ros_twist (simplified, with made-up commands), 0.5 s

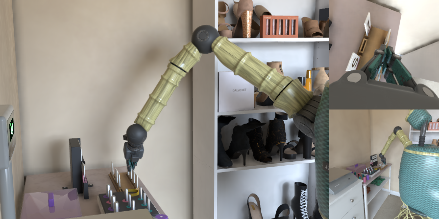R 625 -784 81, -4 -65 -76, -100 7 0, 3. Base. Camera 1083 946 605, -34 -93 -15, -94 34 -1

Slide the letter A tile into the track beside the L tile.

twist: {linear: {x: 0.060, y: 0.051, z: 0.165}, angular: {x: 0.00, y: 0.00, z: 0.00}}
gripper: {position: 0.000}
cmd_vel: {linear: {x: 0.000, y: 0.000}, angular: {z: 0.000}}
